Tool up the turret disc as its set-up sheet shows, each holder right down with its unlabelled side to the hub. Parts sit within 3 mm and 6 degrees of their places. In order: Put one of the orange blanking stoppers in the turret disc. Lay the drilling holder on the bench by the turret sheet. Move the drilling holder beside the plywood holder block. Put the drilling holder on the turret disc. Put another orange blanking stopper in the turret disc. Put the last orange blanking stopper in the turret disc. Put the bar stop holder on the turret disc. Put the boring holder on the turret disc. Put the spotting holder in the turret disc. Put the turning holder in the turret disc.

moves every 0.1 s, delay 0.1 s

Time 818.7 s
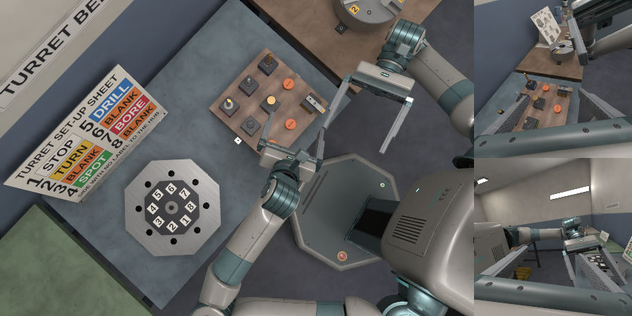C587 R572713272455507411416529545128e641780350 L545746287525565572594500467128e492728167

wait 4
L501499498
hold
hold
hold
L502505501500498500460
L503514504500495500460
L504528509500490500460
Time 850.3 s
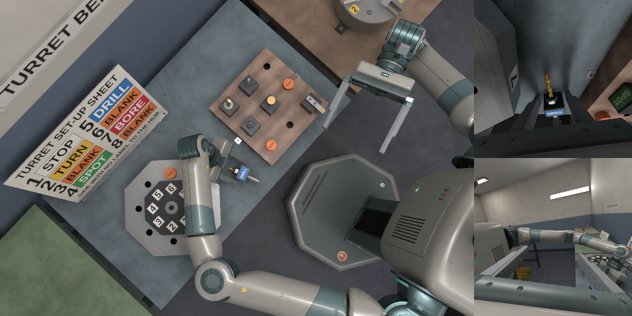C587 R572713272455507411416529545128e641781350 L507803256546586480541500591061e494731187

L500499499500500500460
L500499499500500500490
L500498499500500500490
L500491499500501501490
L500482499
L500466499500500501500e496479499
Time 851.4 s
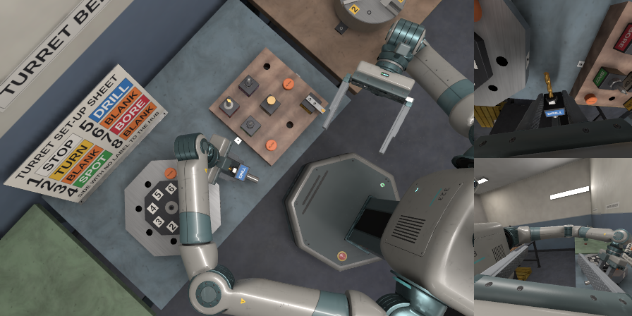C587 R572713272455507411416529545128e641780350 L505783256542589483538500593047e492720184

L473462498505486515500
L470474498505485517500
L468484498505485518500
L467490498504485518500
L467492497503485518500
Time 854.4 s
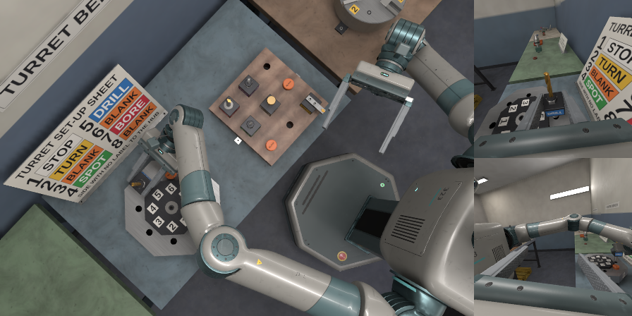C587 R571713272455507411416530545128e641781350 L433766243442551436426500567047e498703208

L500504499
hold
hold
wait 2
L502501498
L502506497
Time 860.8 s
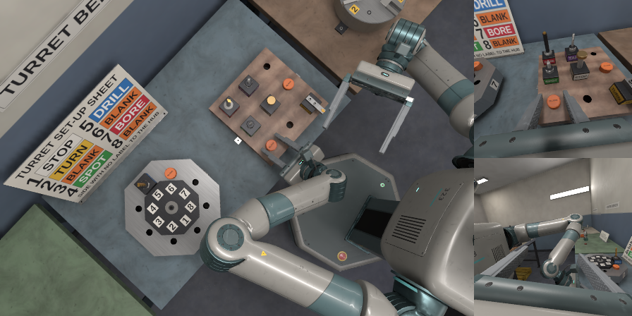C587 R572713272455507411416529545128e641780350 L531788278446569548567500575051e500704212

hold
hold
L500500499
L500499499500500500460
L500499498500500500460
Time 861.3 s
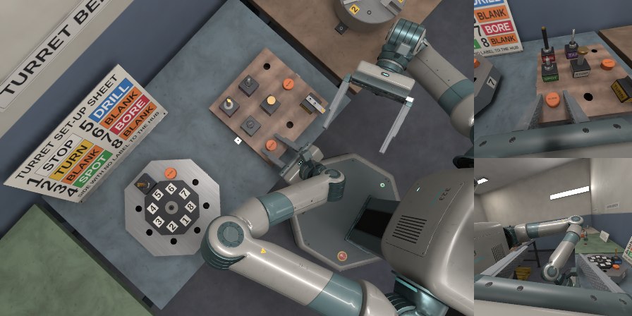C587 R572713272455507411416529545128e641780350 L531791278446569548567500575051e500706213

L500499498500500500460
L500499498500500500490
L500498499500500500490
L501491499500500500490
L500482499
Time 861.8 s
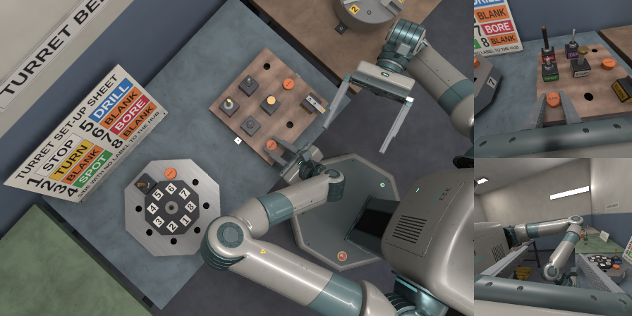C587 R572713272455507411416529545128e641780350 L531791278446569548567500574034e500706212

L499470498e498474493
L497463495500499500500e498467490
L488462486500495500500e496467482
L476466476500489500500e493471474
L462473464500484500500e489478462
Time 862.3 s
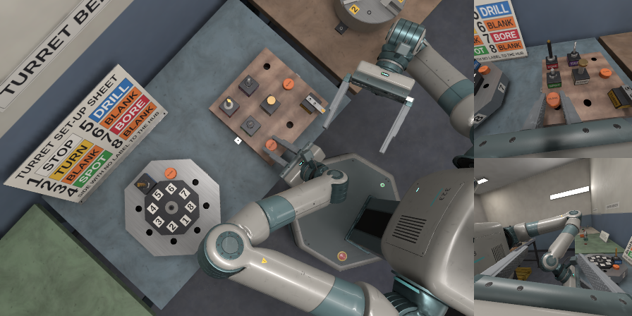C587 R572713272455507411416529545128e641781350 L529779276445569547565500576034e499697210

L452478455500479500500e486484453
L446484448500477501500e487489450
L444487445500475501500e488491448
L443489444500475501500e490492446
L443490444500474500500e492494445
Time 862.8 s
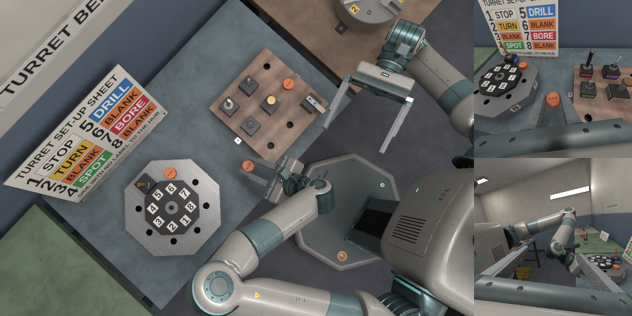C587 R572713272455507411416529545128e641781350 L509772258434569529540500592034e494690192

L443492444500474500500e494496445
L444494445500475500500e497498449
L448499447500477501500e498501453
L454504453500479501500e498505460
L466511464500484501500e498510473
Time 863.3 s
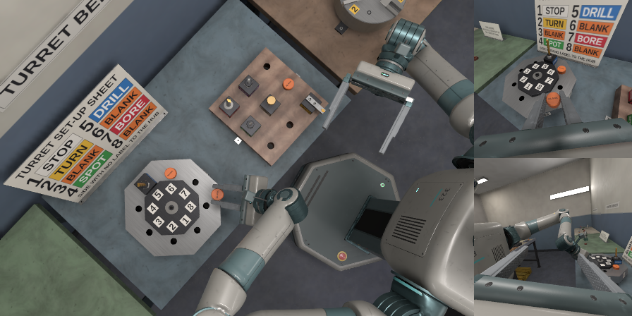C587 R572713272455507411416529545128e641781350 L487770236428569506507500600034e492688170

L478515476500489501500
L489514487
L496510494
L499505498500499500500
hold
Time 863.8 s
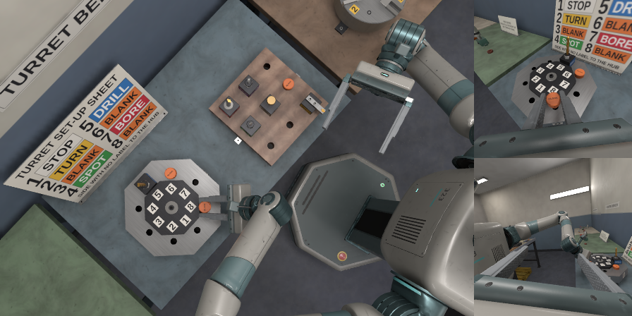C587 R571713272455507411416529545128e641781350 L479775228427569496495500600034e492692163

hold
hold
L501501500500500501500
L502503500
L502507500500500502500
L502510499500500501500
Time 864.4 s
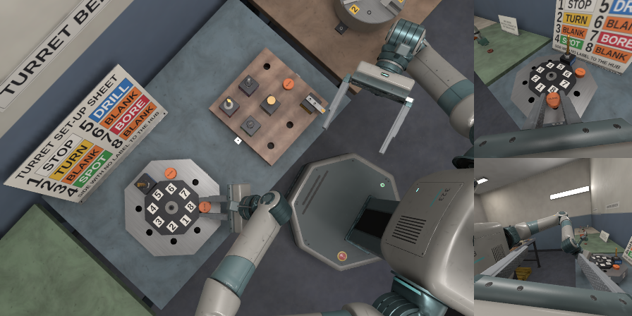C587 R572713272455507411416529545128e641781350 L479776228427568496494500600034e492693164

L501513499
L501515499
L501517500
L501522499e499514506
L500525499e499514506
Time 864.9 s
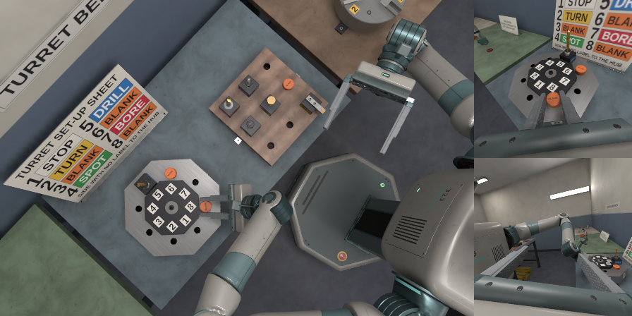C587 R572713272455507411416529545128e641780350 L480780228426567496494500600034e491697165

L500529499
L500529499
L500526499
L500514499
L501505499
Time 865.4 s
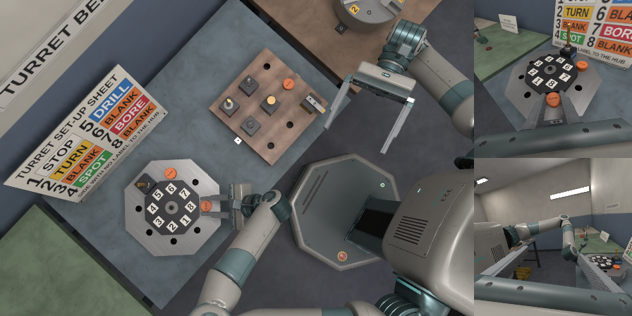C587 R572712271455507411415529545128e641781350 L480785228425566495494500600034e491701168

L501504499
L501503499
L501503499
hold
hold
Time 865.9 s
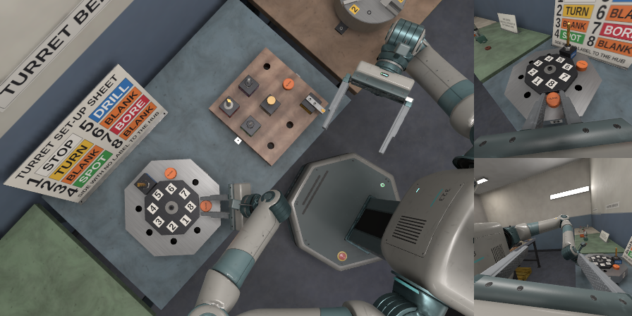C587 R572713272455507411416530545128e641781350 L479785228426567496494500600034e491701167

hold
R502501507502501500500 L501502499500500499516
R504503516504503500500 L501501499
R508506530507506500500
R512508543509508500500 L502496500
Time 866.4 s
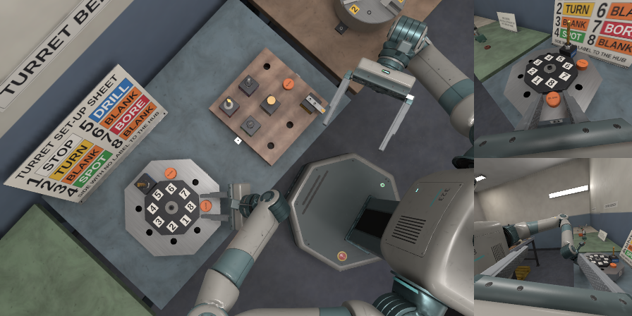C587 R572713275454509412416528547128e643780351 L479786228426567495494501600050e491701167

R514511555512510499500 L507493500e500493503
R516513563514512498500 L513489500
R516515569515513497500 L523481500
R517515571515514497500e550480512 L530473501
R517516572516514496500e546481509 L532467504500501500500
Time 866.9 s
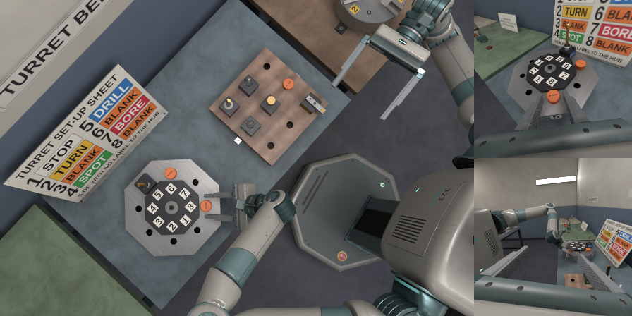C587 R577718298441524423425520563128e661773358 L484782229426568496494500600050e491699168

R517516571516515495500 L529467509500503500500
R517517572516515494500 L527471523500508500500
R517518572515515494500 L528476538500513501500e505484535
R518520572515516493500 L530483551500518501500e507486543
R517521571514516493500 L534489561501521501500e509487549
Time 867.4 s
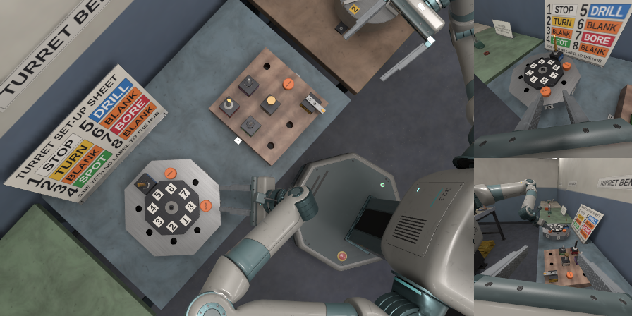C587 R583725327430542443441510580128e679766361 L495770237426567503504500600050e492692176

R516522564513514492500 L536493565501523501500
R514521554510512493500 L537496567501523501500
R510520539508509494500 L537497567501524501500e513498546
R507517525505507496500 L537498567501524501500e514497544
R504512513 L538498567501524501500e515496542
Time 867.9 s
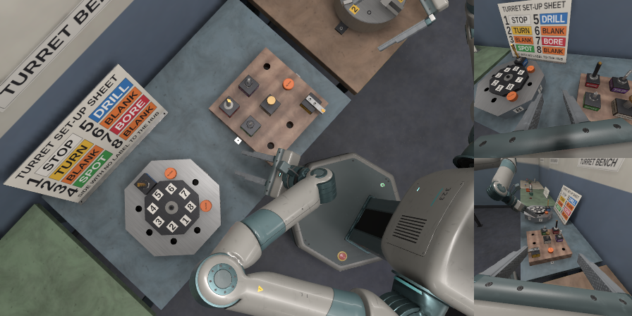C587 R589734350426556462456502590128e689762360 L509768264430566526534500594050e496689196

L539498567501524501500e515498539
R501502501501501500500 L539498567501524500500e515499535
L539498567501524500500e515499532
L539498567502524500500e515500530
L540498566502524500500e515502529
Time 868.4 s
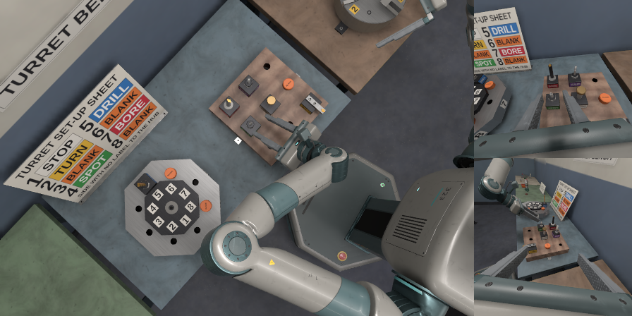C587 R589736353426557465458500591128e690763359 L524768292441565547562500578050e502688212

L540499566502524501500e514504528
L540502565502524500500e515505527
L538508562502523500500e514511526
L535515557502521500500e513516525
L527525543501517500500e510524521
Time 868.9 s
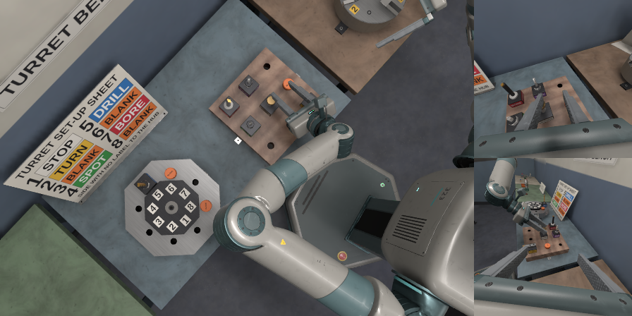C587 R589736353426557466458500591128e690763359 L539769318458564565584499555050e508689224

L519532529501512500500e506529516
L510534514e502532510
R500498498 L504530505e501528506
L502522500e500521503
L501514499e500514502
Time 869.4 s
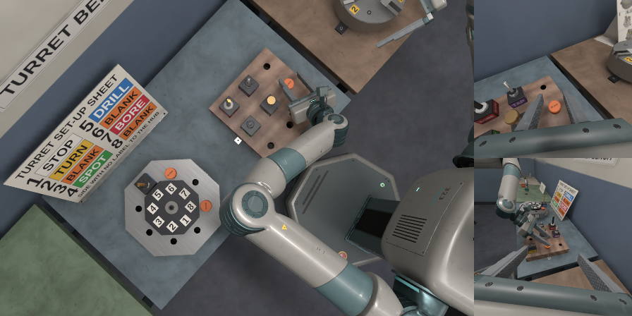C587 R589736353426557466458500591128e690763359 L545781328467564570590499543050e511698231

L500506499e500507501
Le500503501
hold
hold
hold
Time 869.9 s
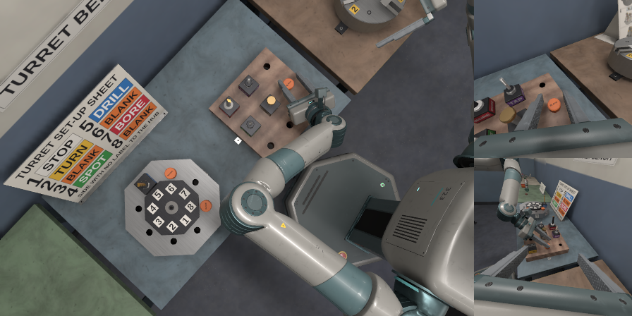C587 R589736353426557466458500591128e690763359 L545784328467563570590499543050e510702231

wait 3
R501498497
L500499498
hold
R501498498
hold
hold
L501504498
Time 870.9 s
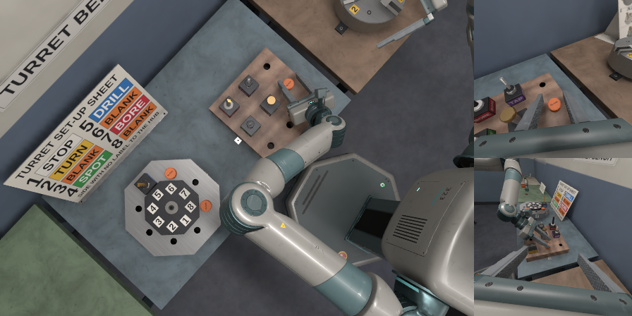C587 R589736353426557466458500591128e690763359 L545784328467563570590499543050e510702231

L501510498500500501500
L501515498
L500516499
L500514499e502511503
L500510499
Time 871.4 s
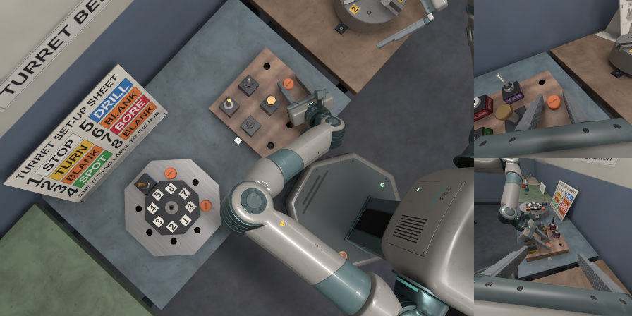C587 R589736353426557466458500591128e690763359 L545788328467563570590500543050e511706232

hold
hold
hold
L501500498500500500460
L501499499501500500460
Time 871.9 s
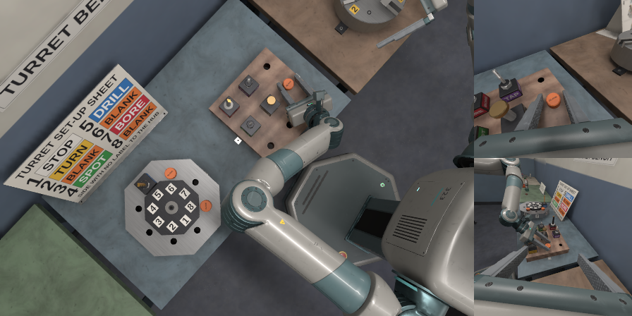C587 R589736353426557466458500591128e690763359 L545791328467563570590500543050e511707232

L500499499501500500465
hold
L500498498500500500500
L500491498
L501482498
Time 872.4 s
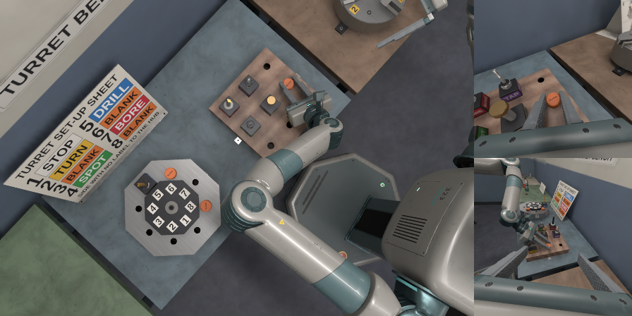C587 R589736353426557466458500591128e690763359 L545791328467563570590499543034e511708232

L500468499e500476498
L499456498500499500500e501464497
L495445493500497500500e499454492
L488439486500494500500e498449486
L476441475500489500500e496452480
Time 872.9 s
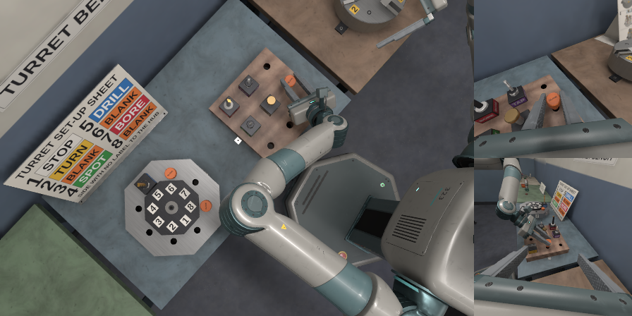C587 R589736353426557466458500591128e690763359 L545779328466563570590499544034e510698231

L465449464500484500500e492461474
L457463455500479500500e490473473
L451476449500476500500e488482472
L448488447500475501500e488492475
L447495445500474501500e488497476
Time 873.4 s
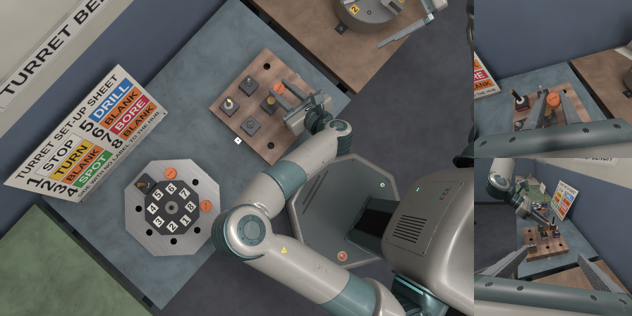C587 R589736353426557466458500591128e690763359 L531760314452563561578499562034e507682220

L448499444500474501500e488499476
L447500444500474500500e488501474
L448500443500474500500e488502473
L448500443499474500500e488503472
L449500443499474500500e488502471
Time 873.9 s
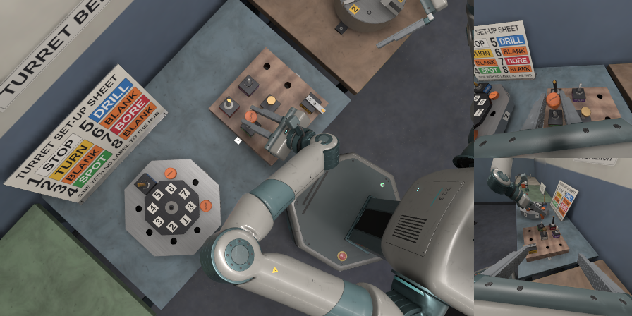C587 R589736353426557465458500591128e690763359 L511759293434563541552499585034e502681209

L449500443500474500500e489504471
L450500443500474500500e490504471
L450501443500474501500e490506471
L451501443500474501500e491505471
L451500443500474500500e491505468
